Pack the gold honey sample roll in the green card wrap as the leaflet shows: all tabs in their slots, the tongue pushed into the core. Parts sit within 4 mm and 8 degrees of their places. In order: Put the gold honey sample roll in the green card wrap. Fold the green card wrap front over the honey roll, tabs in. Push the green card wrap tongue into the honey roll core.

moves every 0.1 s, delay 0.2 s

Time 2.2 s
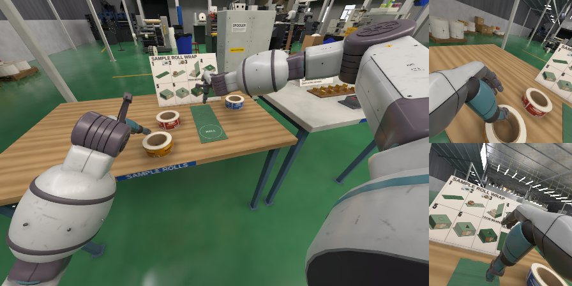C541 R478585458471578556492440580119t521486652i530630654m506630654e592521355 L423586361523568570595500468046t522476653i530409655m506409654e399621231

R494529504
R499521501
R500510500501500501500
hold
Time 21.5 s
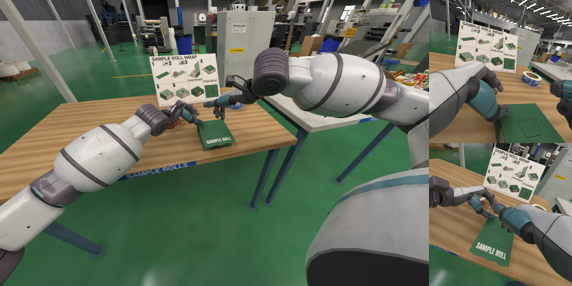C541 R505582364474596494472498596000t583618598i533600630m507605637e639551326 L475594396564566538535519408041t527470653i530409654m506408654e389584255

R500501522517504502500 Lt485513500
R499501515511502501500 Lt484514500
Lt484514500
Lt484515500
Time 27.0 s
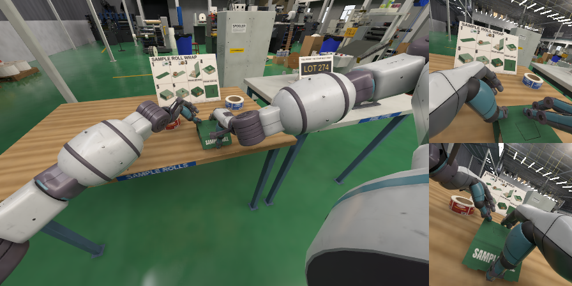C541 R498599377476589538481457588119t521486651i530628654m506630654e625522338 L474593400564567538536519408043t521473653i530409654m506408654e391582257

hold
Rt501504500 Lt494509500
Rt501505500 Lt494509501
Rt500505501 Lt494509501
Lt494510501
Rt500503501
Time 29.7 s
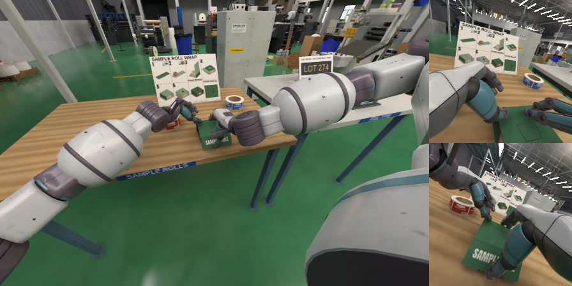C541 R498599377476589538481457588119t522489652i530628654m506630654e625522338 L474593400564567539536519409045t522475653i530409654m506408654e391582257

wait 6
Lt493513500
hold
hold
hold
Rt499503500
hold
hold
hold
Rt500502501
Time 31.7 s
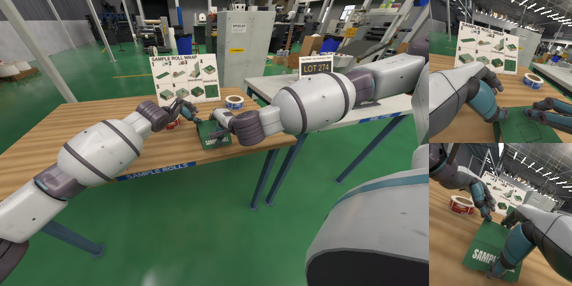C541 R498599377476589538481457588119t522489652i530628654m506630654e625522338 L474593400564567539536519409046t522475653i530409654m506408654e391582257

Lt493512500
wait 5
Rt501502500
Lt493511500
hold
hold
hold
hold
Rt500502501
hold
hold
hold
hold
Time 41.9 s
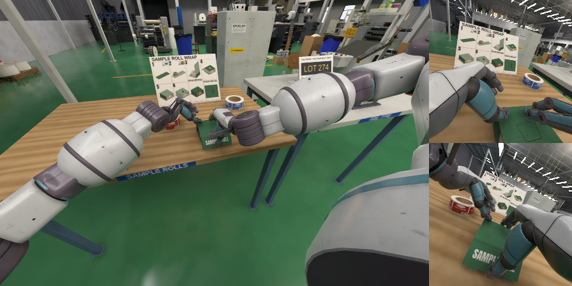C541 R498600377476589538481457588118t522491652i530628654m506630654e624522338 L474593401564567538536519408046t522475653i530409654m506408654e391582258

R498499507
R498499507 Lt493507501
R498499507
R499498507
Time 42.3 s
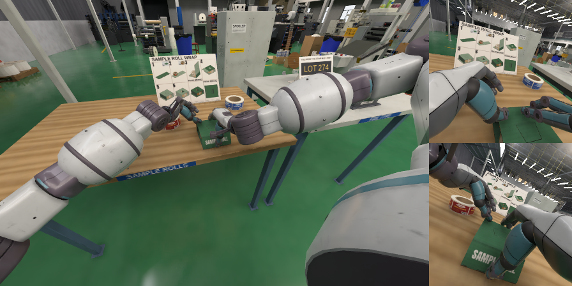C541 R497600379476589538480457588119t522488651i530628654m506630654e624522338 L474593401564567538536518408047t521476653i530409654m506408654e391582258

hold
hold
hold
Lt494509500
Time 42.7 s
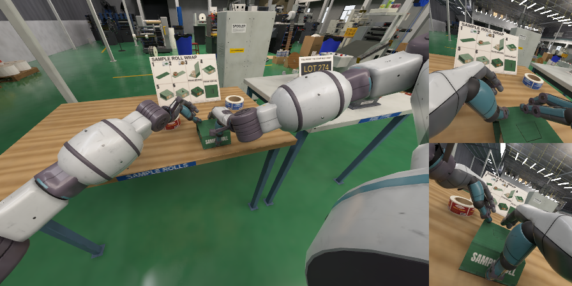C541 R497599381476589538479457588119t522487651i530628654m506630654e624521338 L474593401564567538536519408045t522475654i530409654m506408654e391582258

hold
Rt499505501
hold
hold
hold
hold
hold
Lt494509500
hold
hold
L501507501
hold
hold
Lt494509500
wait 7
Lt493509500
hold
hold
hold
hold
hold
hold
Lt493508500
hold
hold
hold
hold
Lt493508501
hold
hold
hold
hold
hold
Rt500505501
hold
hold
Rt500504501
hold
Lt493509500
hold
hold
hold
hold
hold
Rt501505501
hold
hold
hold
hold
hold
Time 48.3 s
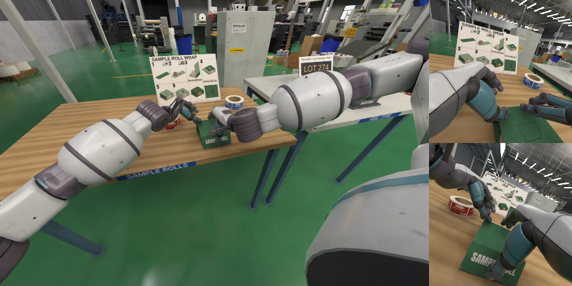C541 R497599381475589538479457588119t522487651i530628654m506630654e624521338 L474593401564567538536519408046t522475653i530409654m506408654e391582258

Rt500504501
hold
hold
Lt493509499
hold
hold
hold
hold
Lt493508501
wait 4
R500501501 L501507501
R501501501 L501508501t493508501
R501501501500499500500 L502508499
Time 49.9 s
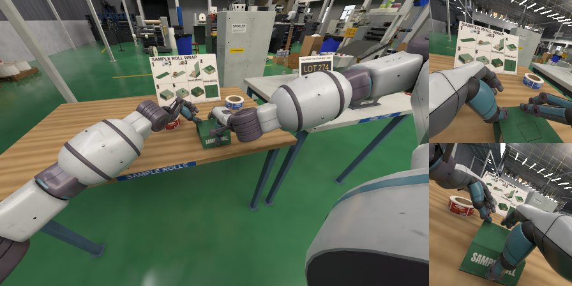C541 R497599381475589538479457588119t522487651i530628654m506630654e624521338 L474593401564567538536519408046t522475653i530409654m506408654e391582258

L502508497
L503508496
L503508496
Lt492512500
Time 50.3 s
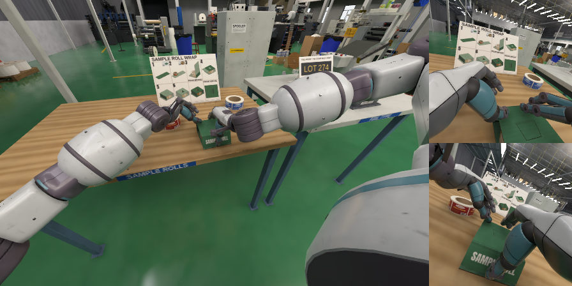C541 R497599380475589538479457588119t522488651i530628654m506630654e625522338 L474593400564567539536519408043t523472653i530409654m506408654e390583257

L502507499
Lt491514500
hold
Rt499504500 Lt491515500
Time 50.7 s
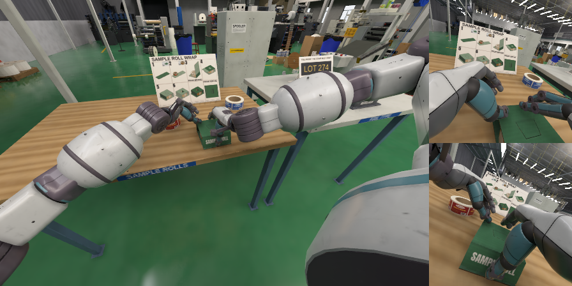C541 R497599380475589538478457588119t522488651i530628654m506630654e625522338 L474594399564566539536519409042t523471653i530409654m506408654e390583257

hold
hold
R500500502t498503501
Lt491513501
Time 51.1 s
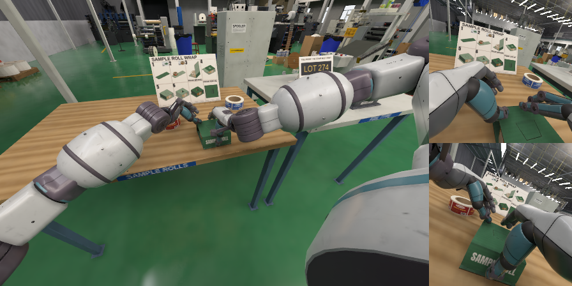C541 R497599380475589538478457588119t522489651i530628654m506630654e625522338 L474593399564566539536519409045t522474653i530409654m506408654e390583257

hold
hold
hold
hold
hold
Lt491514500
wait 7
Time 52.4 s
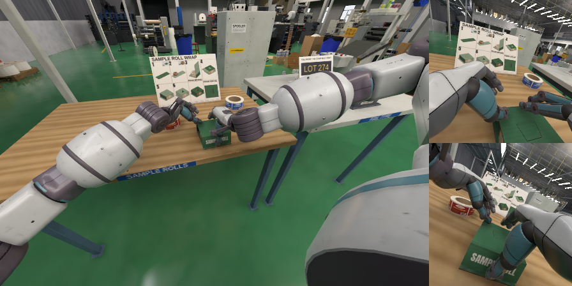C541 R497599380475589538479457588119t522488651i530628654m506630654e625522338 L474593399564566539536519409045t522474653i530409654m506408654e390583257

hold
hold
hold
Lt491515499
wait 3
Lt491513500
Lt491512500
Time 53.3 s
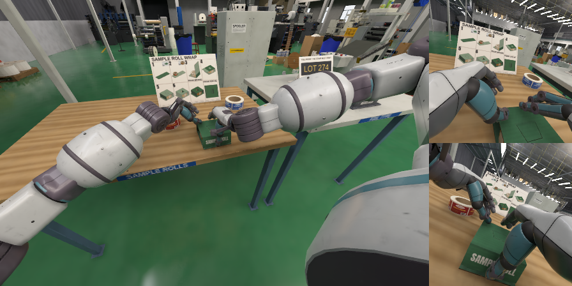C541 R497599380475589538479457588119t522488651i530628654m506630654e625522338 L474593399564566539536519409047t522476652i530409654m506408654e390583257

hold
Lt491511500
Lt491511501
Lt491510501
hold
hold
hold
Lt491510500
hold
hold
hold
hold
Lt490509500
hold
hold
hold
hold
hold
hold
Lt491509500
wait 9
Lt491508499
hold
hold
hold
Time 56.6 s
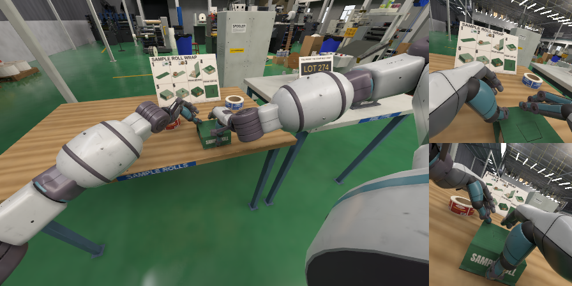C541 R497599380475589538479457588119t522488651i530628654m506630654e625522338 L474593399564566538536518408046t522475653i530409654m506408654e390583257

hold
hold
Lt490509501
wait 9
Lt491510500
hold
hold
R499501505
R498501509 Lt491511500
R498503510
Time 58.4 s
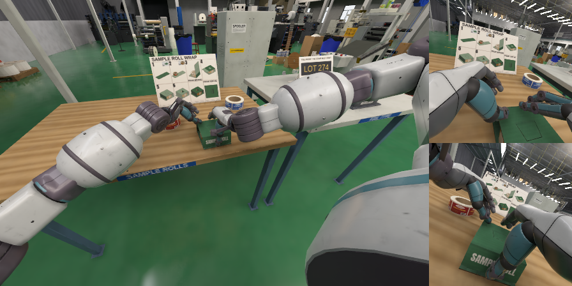C541 R497599380475589538479457588119t522488651i530628654m506630654e625522338 L474593399564566538536519408045t522474653i530409654m506408654e390583257

R498504508
R499504505t500504501 Lt491510500
hold
hold
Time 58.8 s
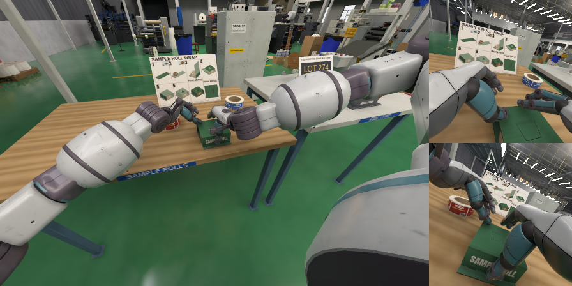C541 R496600383475590537478458588119t521487651i530628654m506630654e624521339 L474593399564566539536519409046t522475653i530409654m506408654e390583257

hold
hold
hold
Rt501505501
hold
hold
hold
hold
Lt492511500
hold
hold
hold
hold
hold
hold
hold
Rt501505501
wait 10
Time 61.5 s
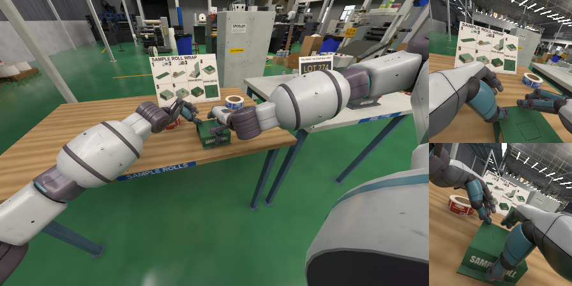C541 R497600383475590537478458588119t521486651i530628654m506630654e624521339 L474593399564566539536519409046t522475653i530409654m506408654e390583257

hold
hold
hold
hold
hold
hold
hold
hold
hold
Lt493511499
hold
Lt493511500
hold
hold
hold
hold
Lt492510501
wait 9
Lt492510501
hold
hold
hold
hold
hold
Lt492511500
hold
hold
hold
hold
Lt492511499
hold
hold
Rt501505501 Lt492511500
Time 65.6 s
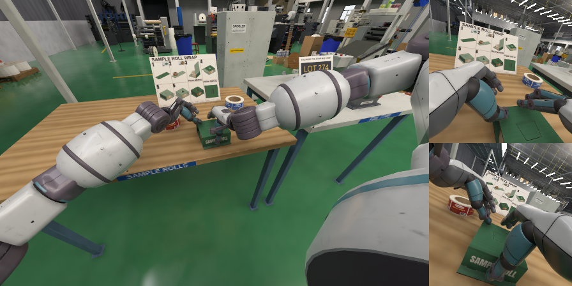C541 R497600383475590537478458588119t521486651i530628654m506630654e624521339 L474593399564567539536519408045t522475653i530409654m506408654e390583257

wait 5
R501489501
R501475500
R499467506e509497492 L501507500t491510501
R496467516e501488496 L501506500
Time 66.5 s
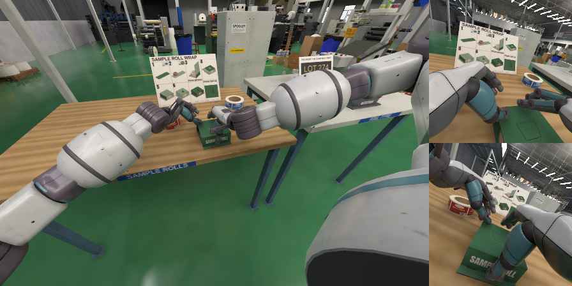C541 R497598383475590537478458588119t522487651i530628654m506630654e625521338 L474593399564566539536519409046t523475653i530409654m506408654e390583257

R491478530500500500500e492479502 L501505500
R487493537t501503501e481475509 L501504500
R488504536t500497500e479480511 L500504500
R490510530t499496500 L500503500
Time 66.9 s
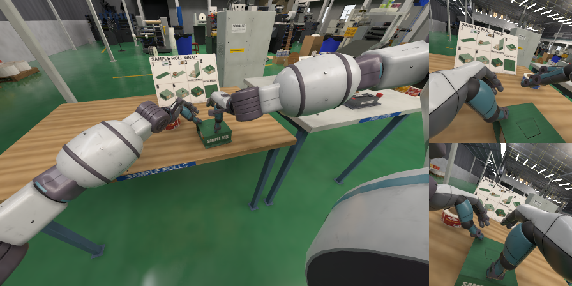C541 R495586389475589537478457588119t522490651i530628654m506630654e625517336 L474593399564567539536519409045t522475653i530409654m506408654e390583257

R495515518501500501500t499496500 L500502499
R499518507503500502500 L500501499
R501517500508501503500 L500501500t494508499
R502513497513502504500
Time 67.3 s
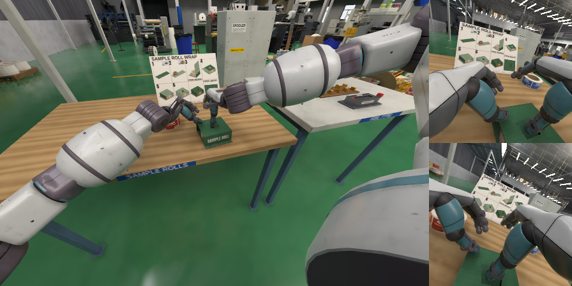C541 R491590401475589538478457588119t522486652i530628654m506630654e617512341 L475592399564567539536519409048t520478654i530409654m506408654e390582257

R503506495516502505500 L500502501t496504499
R503499494517502506500 L500502500t497503500
R503496493518503506500t500501500 Lt498501500
R502496493518503506500 Lt498500500
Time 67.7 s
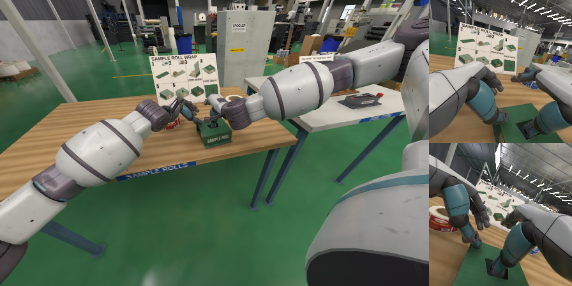C541 R492592400471580553483441579119t522486652i530628654m506630654e617519343 L475592399564567539536519409052t518481653i530409654m506408654e390582257

R502496493518502506500 Lt499500500
R502497493517502505500t500498499 Lt499499500
R502499495511501504500 Lt500498500
R501502497505501502500t500497498 Lt500497500
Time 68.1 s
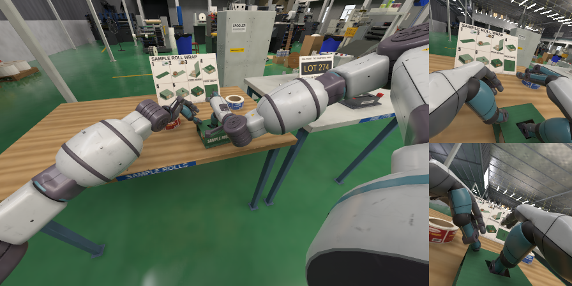C541 R493589399468561572492422562119t522489652i530628654m506630654e612522346 L475592399564567539536519409051t519480653i530409654m506408654e390582257

Rt501497498 Lt500496500
Lt500496500
Lt500497500
Rt502502500 Lt501498500
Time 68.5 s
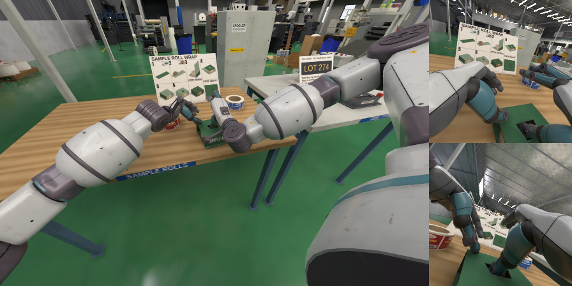C541 R493588398468557575494419558119t521486651i530628654m506630654e611522347 L475592399564567539536519408048t520478653i530409654m506408654e390582257

Rt502503500 Lt501498500
Rt502504501 Lt501499500
R501504499t502505501 Lt501500500
Rt503505501
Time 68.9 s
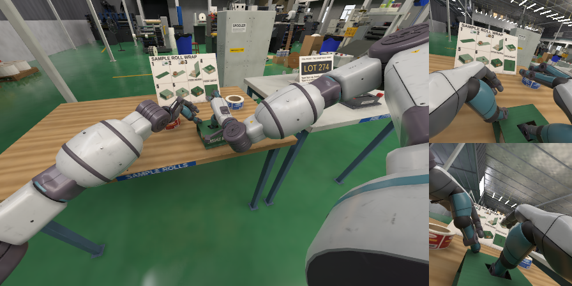C541 R493588398468558575493420559119t521486651i530628654m506630654e612522346 L475592399563567539536519409046t521475653i530409654m506408654e390582257

Lt500501500
Lt500501500
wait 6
Rt503504501
hold
hold
hold
hold
hold
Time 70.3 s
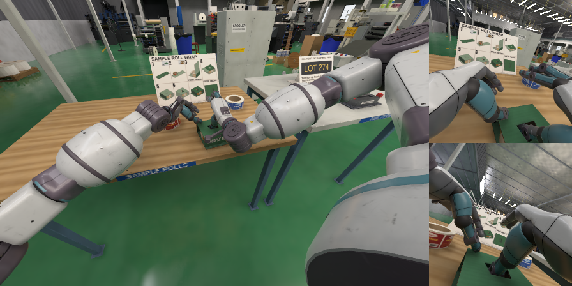C541 R493588398468558575493420559119t522487652i530628654m506630654e612522346 L475592399563567539536519409046t521475653i530409654m506408654e390582257

Rt503504501
hold
hold
hold
hold
hold
hold
R500503501503500501500
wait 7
Rt502503500
hold
hold
hold
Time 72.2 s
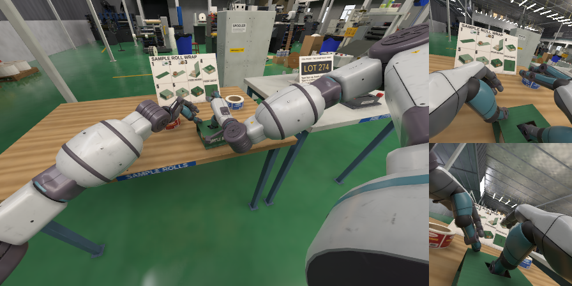C541 R493588398468558575493420559119t522488652i530628654m506630654e612522346 L475592399563567539536519409046t521475653i530409654m506408654e390582257

Rt503505501
Rt503504500
hold
hold
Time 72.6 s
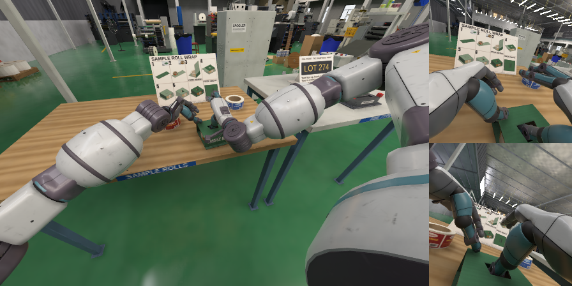C541 R493588398468558574493420560119t522487651i530628654m506630654e612522346 L475592399563567539536519409046t521475653i530409654m506408654e390582257

hold
Rt502505501
hold
hold
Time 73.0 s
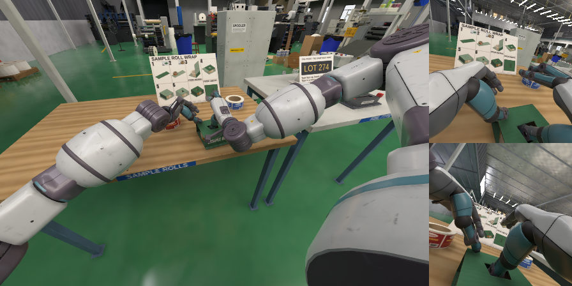C541 R493588398467559574493420560119t522487651i530628654m506630654e612522346 L475592399563567539536519409046t521475653i530409654m506408654e390582257

hold
hold
hold
Rt501504500
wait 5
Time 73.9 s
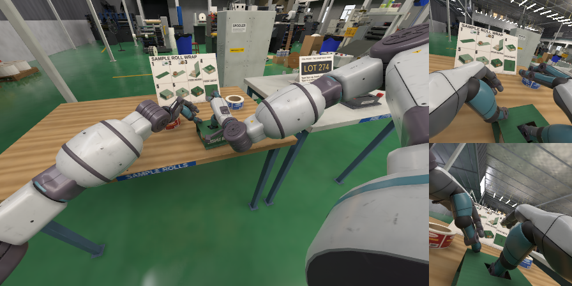C541 R493588398467559574493420560119t522486651i530628654m506630654e612522346 L475592399563567539536519409046t521475653i530409654m506408654e390582257

hold
Rt501505500
hold
Rt500505501
hold
R501504500503501501500
R500506504496500498500e501497499
R500508507489499496500e507493494 Le499498500
R499508508485498495500
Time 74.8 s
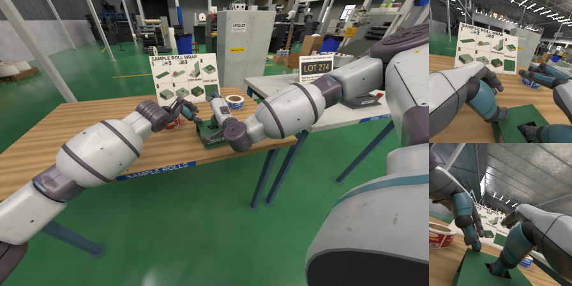C541 R493588398467559574493421560119t521487651i530628654m506630654e612522346 L475592399563567539536519409046t521475653i530409654m506408654e390582256

R498505508484497495500
R498500506483497495500
R498493504483498495500
R498481501486498496500
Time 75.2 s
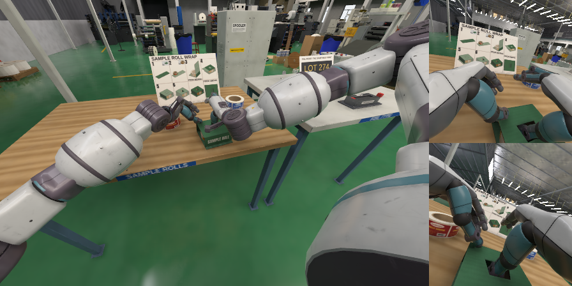C541 R492592400471578555484439578119t522490652i530628654m506630654e617517342 L475592399563567539536519409046t521475653i530409654m506408654e390582256

R499474500489498497500
R500482499t499500500
Rt499496500
R500500500
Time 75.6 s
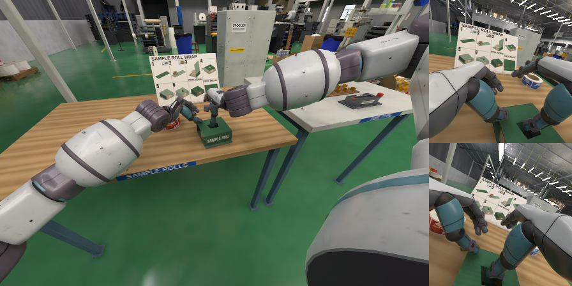C541 R491585400474589538479456587118t522491652i530628654m506630654e619512339 L475592399564567539536519409046t521475653i530409654m506408654e390582257

R500500501t500497500
hold
hold
hold
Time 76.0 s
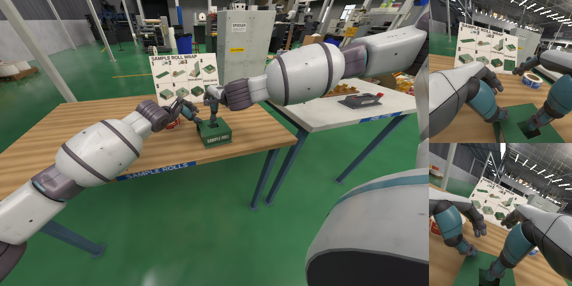C541 R491585400474589538479456587119t521486652i530628654m506630654e620512339 L475592399563567539536519409046t521475653i530409654m506408654e390582256

hold
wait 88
R507487502e509500493 L491487499
R515473504e522506485 L482475498
R524466505500502500500e528518482 L473468497500499500500
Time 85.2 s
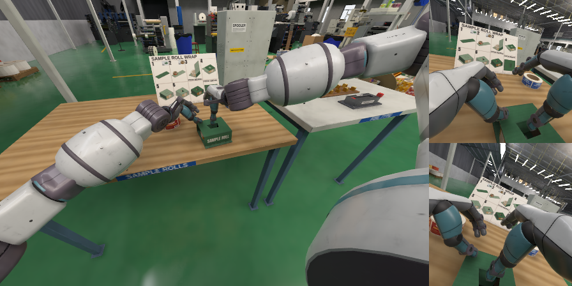C541 R491585400474589538479456587119t521486652i530628654m506630654e620512339 L475592399563567539536519409046t521475653i530409654m506408654e390582256

R530470506499504500500 L469473496500497500500t500502500i500498500m500498500
R532479508499506500500 L467480497500496500500t500505500i500494500m500495500
R532487508500506499500 L466489497500496500500
R532490508500507499500 L465491497500495500500t500501500i500499500m500499500e486492487
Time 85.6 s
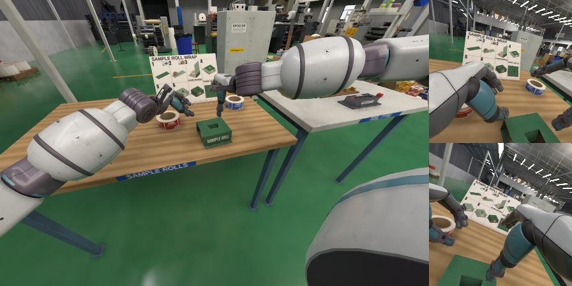C541 R500573403475589539481457588119t521486652i530628654m506630654e631520332 L464581398563567540538519409047t521476653i530409654m506408654e384575254

R535491508500508500500e511578489 L462491496500494500500t500503500i500498500m500497500
R538490509500509500500e504571489 L460490496500494500500t500501500i500500501m500499500
R542490510500509499500e503556487 L456491496500494500500t500504500i500496500m500496500
R543487510501510499500 L453489495500493500500t500501500i500499500m500499500
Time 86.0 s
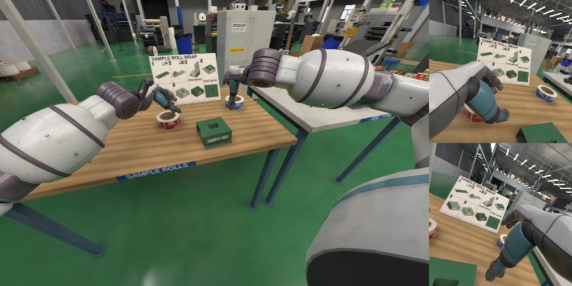C541 R516567406479589540491457590119t521486652i530628654m506630654e639557325 L447576396559567546545519413057t521480653i530404654m506403654e376571246

R531492507 L452489495499492500500t500504500i500496500m500497500
R513496503500504499500 L453489495499492500500t500507500i500494500m500494500e488492485
L468493497500495500500t500510500i500491500m500491500e491493489
L487497499
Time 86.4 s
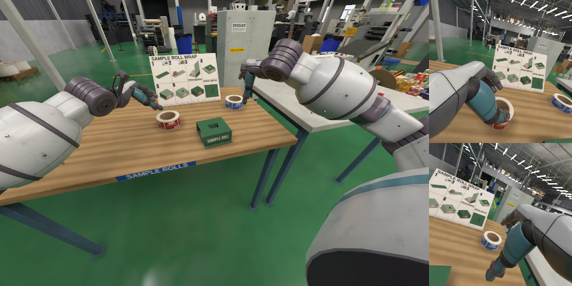C541 R530562410483589543500457590119t521486652i530628654m506630654e639569321 L427571394554567551554519418063t521484653i530400655m506400654e371568239

L499500500
hold
R501500500
hold
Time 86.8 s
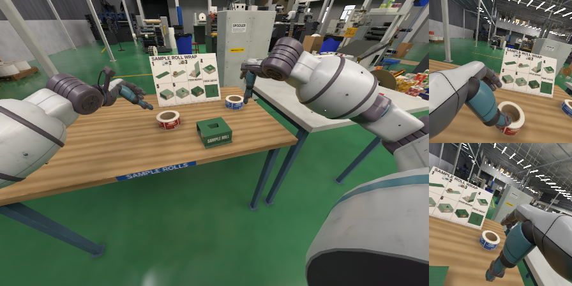C541 R531562410484589543501457590119t521486652i530628654m506630654e639568322 L421570393552567553557519420079t521492653i530392655m506392654e370567237

R500499499
R500498499
R500499499
hold
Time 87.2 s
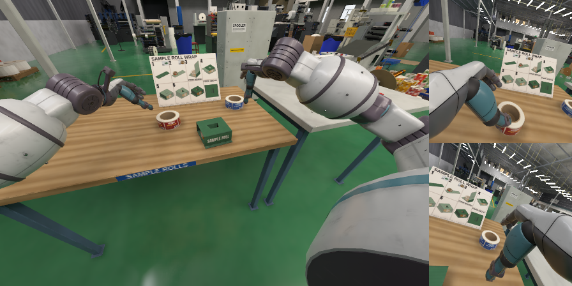C541 R531562410485589543501457590119t521486652i530628654m506630654e639568322 L421570393552567553557519420080t521492653i530392655m506392654e370567237

hold
hold
hold
hold
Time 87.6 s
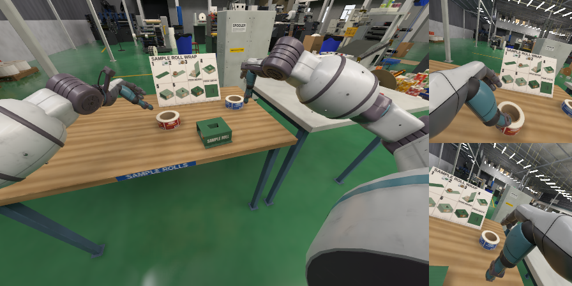C541 R531562409485589543501457590119t521486652i530628654m506630654e639568322 L421570393552567553557519420080t521492653i530392655m506392654e370567237

hold
hold
hold
hold
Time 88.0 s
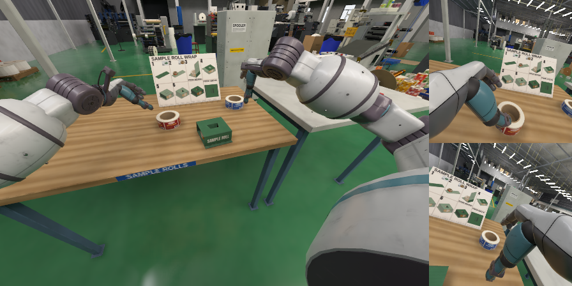C541 R531562409485589543501457590119t521486652i530628654m506630654e639568322 L421570393552567553557519420080t521492653i530392655m506392654e370567237

hold
hold
hold
hold
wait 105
done
